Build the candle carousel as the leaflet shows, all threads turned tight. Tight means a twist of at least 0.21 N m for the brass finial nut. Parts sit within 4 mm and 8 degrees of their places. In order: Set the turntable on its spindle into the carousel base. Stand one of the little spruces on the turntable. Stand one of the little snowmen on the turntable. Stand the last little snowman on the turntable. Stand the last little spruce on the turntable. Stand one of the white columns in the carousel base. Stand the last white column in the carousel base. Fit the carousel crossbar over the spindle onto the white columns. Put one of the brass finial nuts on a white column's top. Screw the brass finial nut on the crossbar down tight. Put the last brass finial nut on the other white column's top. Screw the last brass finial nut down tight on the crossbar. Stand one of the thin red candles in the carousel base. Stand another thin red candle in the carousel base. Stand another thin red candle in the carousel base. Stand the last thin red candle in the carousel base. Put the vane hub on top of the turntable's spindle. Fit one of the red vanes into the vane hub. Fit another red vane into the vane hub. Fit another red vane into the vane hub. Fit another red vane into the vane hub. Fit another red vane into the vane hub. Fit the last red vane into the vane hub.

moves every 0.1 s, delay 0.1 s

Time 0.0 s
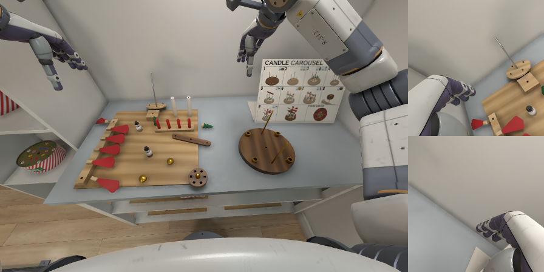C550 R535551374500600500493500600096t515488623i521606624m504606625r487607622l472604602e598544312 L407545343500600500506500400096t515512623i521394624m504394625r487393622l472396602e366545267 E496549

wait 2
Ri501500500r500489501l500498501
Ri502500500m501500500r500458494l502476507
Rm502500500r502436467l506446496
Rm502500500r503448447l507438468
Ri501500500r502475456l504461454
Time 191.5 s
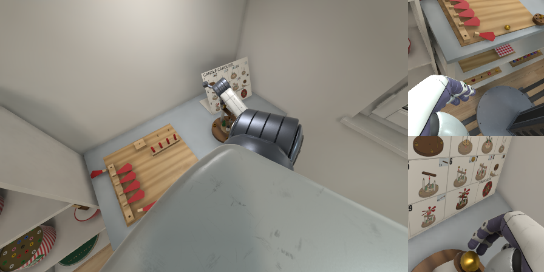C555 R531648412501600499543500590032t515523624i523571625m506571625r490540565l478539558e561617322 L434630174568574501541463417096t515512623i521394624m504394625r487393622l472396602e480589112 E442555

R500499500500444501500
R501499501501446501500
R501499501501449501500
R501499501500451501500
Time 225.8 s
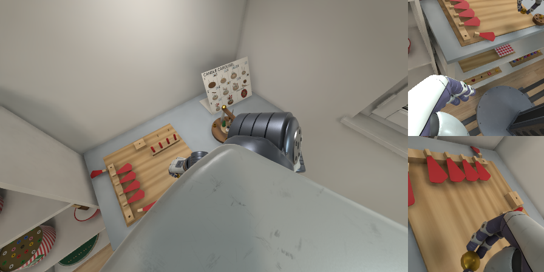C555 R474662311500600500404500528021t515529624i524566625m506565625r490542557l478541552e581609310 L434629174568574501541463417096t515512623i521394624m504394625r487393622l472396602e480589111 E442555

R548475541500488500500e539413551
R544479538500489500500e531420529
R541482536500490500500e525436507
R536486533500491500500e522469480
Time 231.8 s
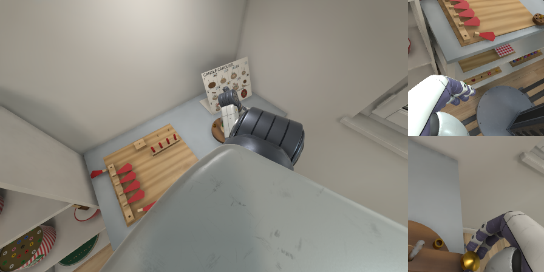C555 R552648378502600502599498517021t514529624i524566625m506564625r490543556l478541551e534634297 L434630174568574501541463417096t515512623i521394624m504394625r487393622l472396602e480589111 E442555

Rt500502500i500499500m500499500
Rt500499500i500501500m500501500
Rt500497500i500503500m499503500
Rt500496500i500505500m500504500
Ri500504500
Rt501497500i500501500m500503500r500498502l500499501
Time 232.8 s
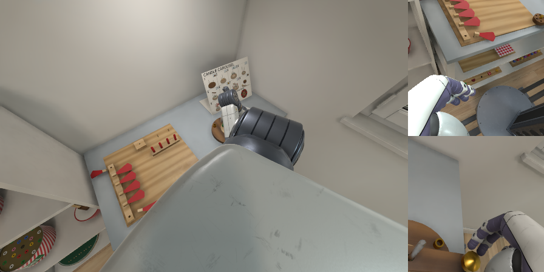C555 R552648378501600502598498519032t515523624i524570625m505570625r490541560l478539554e535634297 L434630174568574501541463417096t515512623i521394624m504394625r487393622l472396602e480589111 E442555

R501497499498447500500r500500502l500500502
R501498499499444501500r500500502e555487464
R500500499500443501500r500500502
R500500500501443500500l501500502
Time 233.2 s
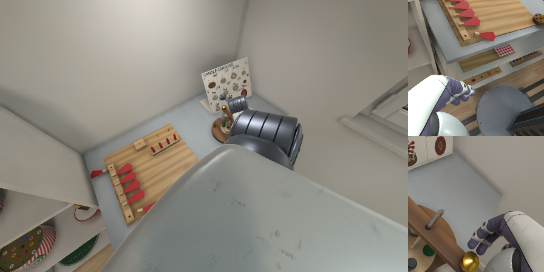C555 R552647378501600499565500576032t515523624i524571625m506571625r490541564l478539557e552632285 L434630174568574501541463417096t515512623i521394624m504394625r487393622l472396602e480589112 E442555

R500499500501443501500r500499501
R501499500500443501500
R501499500500443501500l500500501
R501499500500443501500
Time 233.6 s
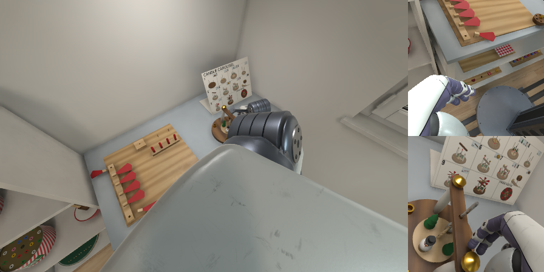C555 R552647378501600499490501599032t515523624i524571625m506571625r490540566l479539559e577618278 L434630174568574501541463417096t515512623i521394624m504394625r487393622l472396602e480589111 E442555

R501500501500444502500e536461525
R500500501500444502500
R500499502500443501500
R500499501500443501500
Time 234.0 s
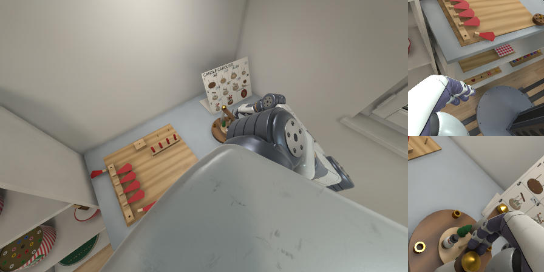C555 R552647378501600500421501562032t515523624i524571625m506571625r490540566l479539559e593602287 L434630174568574501541463417096t515512623i521394624m504394625r487393622l472396602e480589111 E442555

R500500501500443501500
R500500501500443501500t500505500i500495500m500494500
R500501501500444500500t501501500i500499500m500499500
R499502501500447500500t501506499i499498500m500497499r500501499l500500499
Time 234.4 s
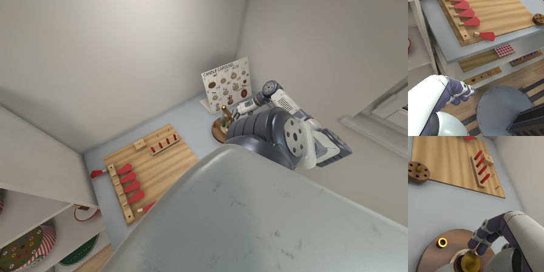C555 R552647378500600500401500486031t515524624i524570625m506570625r490540566l479539559e594594307 L434630174568574501541463417096t515512623i521394624m504394625r487393622l472396602e480589111 E442555

R500501501500466500500t500504500i500496500m500495500r500500501l501500500
R500500500500490500500t500499500i500496500m500495500r500500501
R500500499500520500500i500496500r500500501l500500501
R500500498500543499500i500495500m500501500
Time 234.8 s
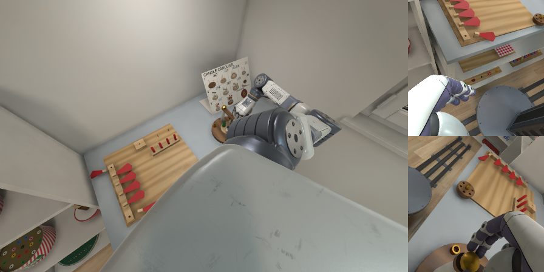C555 R552648378499600500419500441023t516527624i524566625m506565625r490540566l479539559e591589319 L434630174568573501541463417096t515512623i521394624m504394625r487393622l472396602e480589111 E442555

R501501498500555500500t500501500i499500500m500499500
R501500500500556500500t500506499i500499499m500497499r500500499l500500499
R501500500500556500500t500510498i499498499m500495498r500500497l501500497e504515449
R500500500500556500500
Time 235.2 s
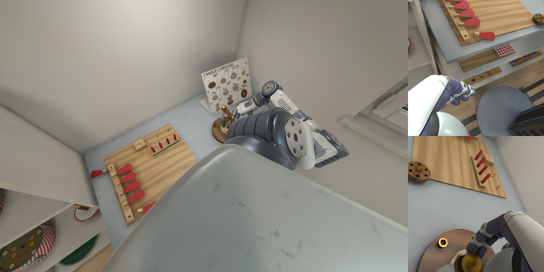C555 R552648378500600500401500516023t515527624i524564625m507565626r490540566l478539559e594598297 L434630174568574501541463417096t515512623i521394624m504394625r487393622l472396602e480589112 E442555

R500500499501556500500i499496499m499495498r500500497l501501497
R500500499501556500500t502506499m499494498r500500497l501501497e487521460
R500500499500557500500r500500497
R500500500500556500500r500500497l500500498e464539477
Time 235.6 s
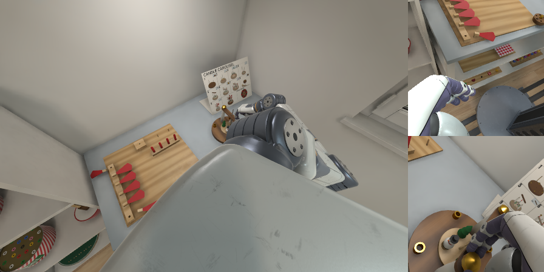C555 R552648378500600500434500575021t514528624i523565625m506566625r490540562l479540556e592603283 L434630174568574501541463417096t515512623i521394624m504394625r487393622l472396602e480589111 E442555

R500500500500556499500r500500497l500500498
R500500499500557499500
R500500499500558499500r500501497l500501498
R500500499500557499500
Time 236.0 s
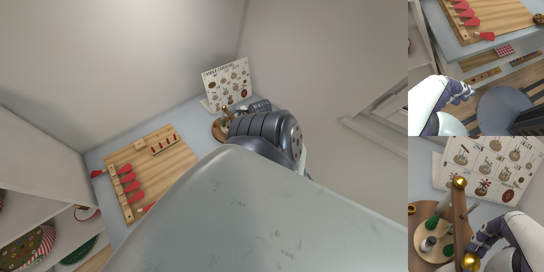C555 R552648378500600500508500600021t515528624i523565625m506565625r491540559l479540553e575620277 L434630174568574501541463417096t515512623i521394624m504394625r487393622l472396602e480589111 E442555

R500500499499557499500
R500500499499557499500
R499500499499557500500t499506499m500495499r499501499l500501499
R499500499499553500500e453506541
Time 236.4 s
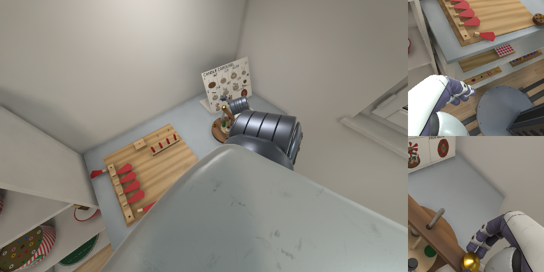C555 R552648378500600501577500563021t516528624i523565625m506564625r491541557l479541552e550632287 L434630174568574501541463417096t515512623i521394624m504394625r487393622l472396602e480589111 E442555

R499500499499534499500
R499500499499514499500m500495498r500502499
hold
hold
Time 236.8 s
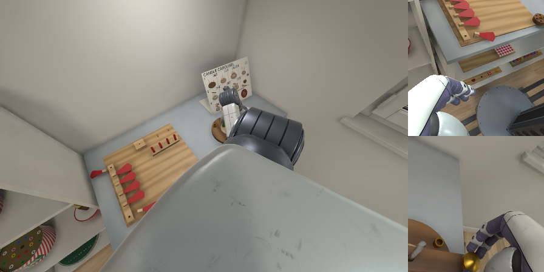C555 R552648378500600501599499517021t515528624i523565625m506565626r490542556l478542551e537634298 L434630174568574501541463417096t515512623i521394624m504394625r487393622l472396602e480589111 E442555

hold
Rt500503499i500498499m500498499
Rt500499500i500499500m500499500
Rt500498500i500502500m500502500
Rt500496500i500504500m500504500
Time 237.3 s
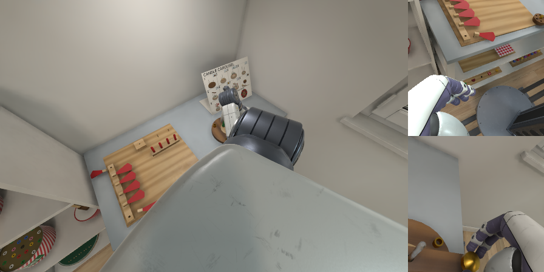C555 R552648378501600500599499517023t516527624i524566625m506565626r490543556l478542551e537634298 L434630174568574501541463417096t515512623i521394624m504394625r487393622l472396602e480589111 E442555

Rt500496500i500504500m500504500
Rm500503500
Rm500503500r500498502l500499502
Rr500499504l500499503
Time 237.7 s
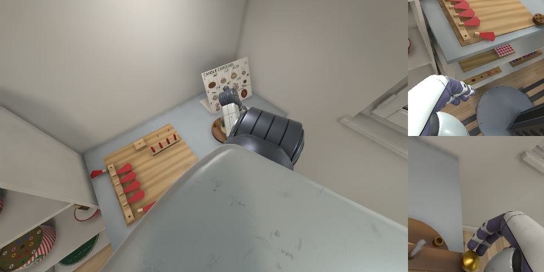C555 R552648378500600500598500517031t516523624i524570625m506570626r490543556l478542551e537634298 L434630174568574501541463417096t515512623i521394624m504394625r487393622l472396602e480589111 E442555

R501500500500488500500i500501500r500498507l501497504
R501498500500467500500t499500500l501499505
R501498499500452500500r500500504l500500503e544494465
R501498499500445500500r500500502l500500503
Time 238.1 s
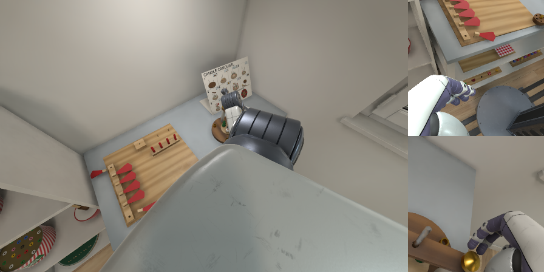C555 R552647378501600500585500553033t515523624i524571625m506571626r490541563l479540557e547633290 L434630174568573501541463417096t515512623i521394624m504394625r487393622l472396602e480589111 E442555

R501499499500443500500r500500502
R500499500500443501500l501499502e559473470
R500499501500443501500r500500502
R500499501500443501500r500499501
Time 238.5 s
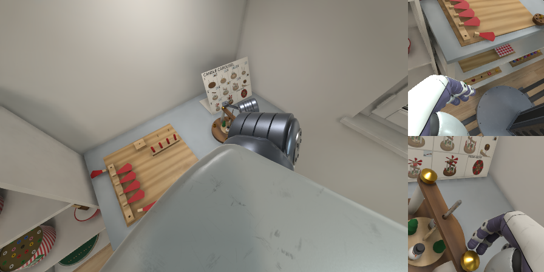C555 R552647378501600499530501595033t515523624i524571625m506571626r490541565l479539559e564627280 L434630174568574501541463417096t515512623i521394624m504394625r487393622l472396602e480589111 E442555

R501499500501443501500r500499501l500500501
R501499500501443502500e552451509
R501499501500444502500e541456521
R501499502500444501500e527467531
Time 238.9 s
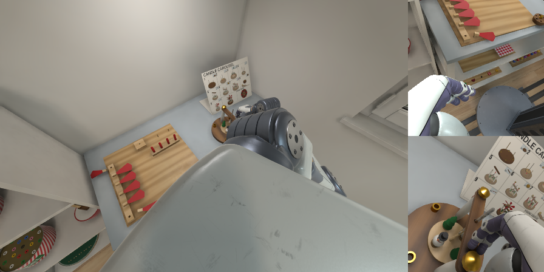C555 R552647378501600500452501588033t515523624i524571625m506571626r490540566l479539560e587608279 L434630174568574501541463417096t515512623i521394624m504394625r487393622l472396602e480589112 E442555

R500500502500443501500e508486537
R500500502500443501500
R499499502500443501500
R500499501500443501500
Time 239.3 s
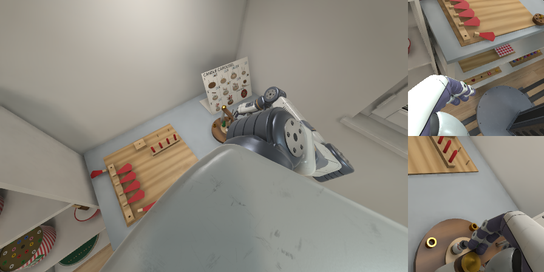C555 R552648378500600500401500516033t515523624i524571625m506571626r490540566l479539560e594598299 L434630174568574501541463417096t515512623i521394624m504394625r487393622l472396602e480589111 E442555

R500500501500443501500t500510500i500490500m500494499
R500501501500443500500
R500502501500456500500t500504500i500495500m500494500
R500501501500477500500t500498500m500495500
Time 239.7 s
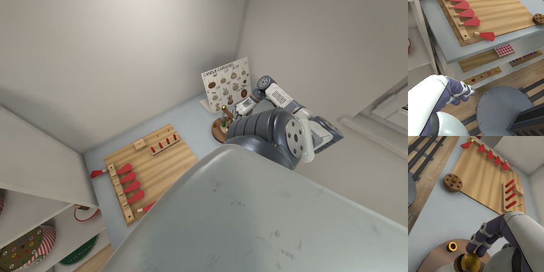C555 R552648378499600500414500449022t515528625i524564626m506567625r490540566l479539560e592592315 L434630174568574501541463417096t515512623i521394624m504394625r487393622l472396602e480589111 E442555

R500501500500505499500m500495500
R500501499500533499500t500506498i499495499m500500499
R501501499500550500500t500511498i499494499m500498499r500500497l500500498
R502500499500556500500t501510498i499495499m500499499l501500497
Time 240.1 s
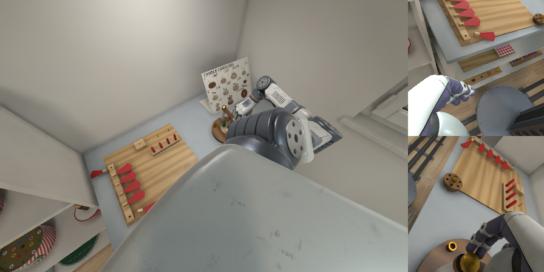C555 R552648378500600500406500465022t514527624i524564625m506565625r490540566l479539560e592592315 L434630174568574501541463417096t515512623i521394624m504394625r487393622l472396602e480589111 E442555

R501500499500558500500m500497499r500500497
R500500499500557500500t504509498i499494498m500496498r500500497l501501497
R500500499501557500500m500495498r500500497
R500500499501557500500r500500497l500500498
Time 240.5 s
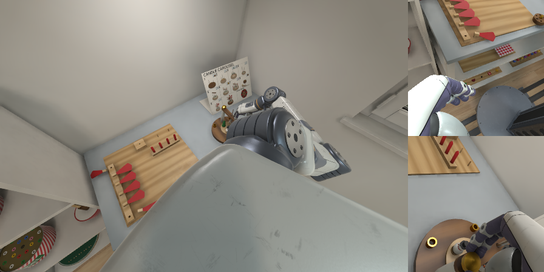C555 R552648378500600499410500543021t513528624i524564626m506565625r490540562l479539556e593600294 L434630174568574501541463417096t515512623i521394624m504394625r487393622l472396602e480589111 E442555

R500500499501558500500t504509498r500500497l500500498
R499500499501557500500l500500498e471533471
R499500499501557500500i499493498r500501497l500501498
R499500499500558500500
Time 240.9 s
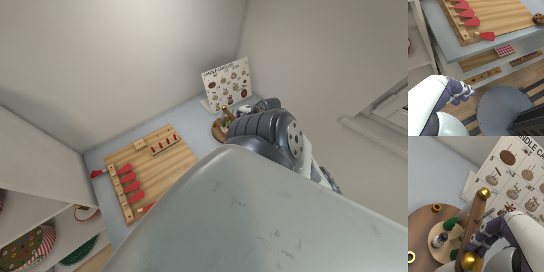C555 R552648378500600500478500598021t514529624i524564626m507565625r490540559l479540553e582614277 L434629174568574501541463417096t515512623i521394624m504394625r487393622l472396602e480589111 E442555

R499500499500557499500
R499500500500557499500t504508498r499501499l500501499
R499499500500557499500
R499499500500557499500
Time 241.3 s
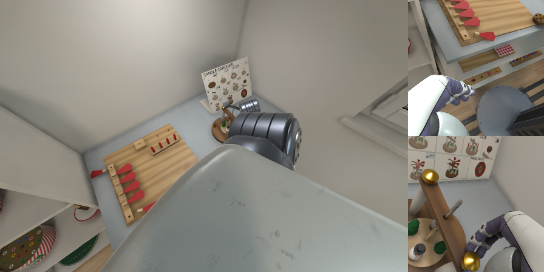C555 R552648378500600500546500589021t515528624i525564625m507565625r490541557l478541552e565626279 L434629174568574501541463417096t515512623i521394624m504394625r487393622l472396602e480589111 E442555

R499500500500557499500r500501499l500501499
R499500500500558500500
R499499500500545499500e460502535
R499499500499524499500
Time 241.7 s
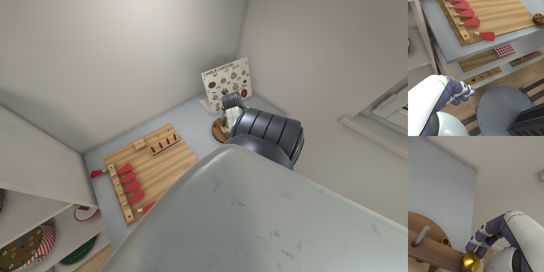C555 R552648378499600500596501529021t516528624i525564625m507565625r490542556l478542551e540634293 L434630174568574501541463417096t515512623i521394624m504394625r487393622l472396602e480589111 E442555

hold
hold
hold
Rt501507499i499494499m500498499r500501500
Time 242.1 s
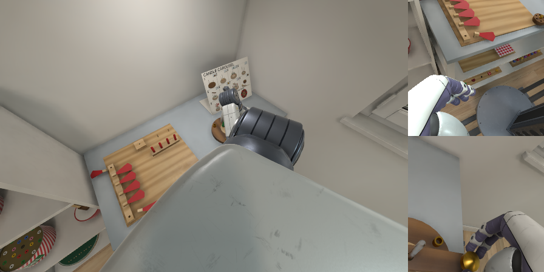C555 R552648378500600499598500518021t516528624i525564625m507564625r490542556l478542551e536634298 L434630174568574501541463417096t515512623i521394624m504394625r487393622l472396602e480589111 E442555

Rt500502500i499498500m500499500
Rt500499500i500501500m500501500r500499500
Rt500497500i500503500m500503500r500499500
Rt500495500i500505500m500505500
hold
Ri500504500r500500502l500499501
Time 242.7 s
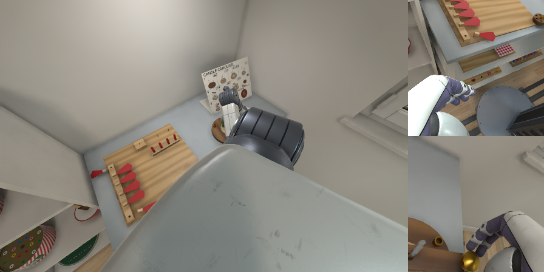C555 R552648378500600499598500518029t516524625i525569626m507569625r490542556l478542551e536634298 L434630174568574501541463417096t515512623i521394624m504394625r487393622l472396602e480589111 E442555

Rr500500504l500498504
Ri499501500r500499503l501497504
Rr500499506l501499505
R500500500500497500500t499500500
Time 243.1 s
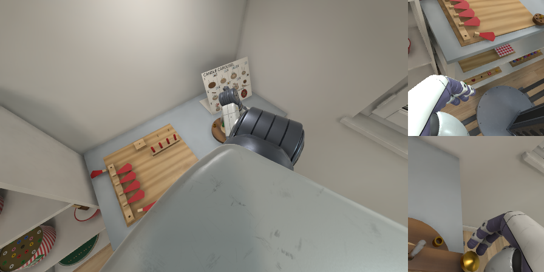C555 R552648378500600499598500518033t516523625i524571626m507570625r490541560l478539555e536634298 L434630174568574501541463417096t515512623i521394624m504394625r487393622l472396602e480589111 E442555

R500499500500478500500r500500504l500500503
R500498500500457500500r500500502e538498468
R501498499500446500500r500500502l500500502
R501499498500443501500e557485461
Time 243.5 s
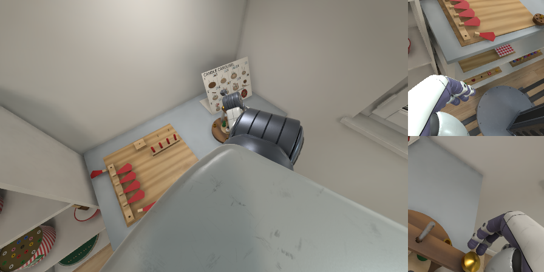C555 R552647378501600499584500554033t515522625i524571626m507570625r490540564l478539558e543634292 L434630174568573501541463417096t515512623i521394624m504394625r487393622l472396602e480588111 E442555

R501500499500443501500l501500501
R500500500501443501500r500500501
R500499500501443501500
R501499500500443501500
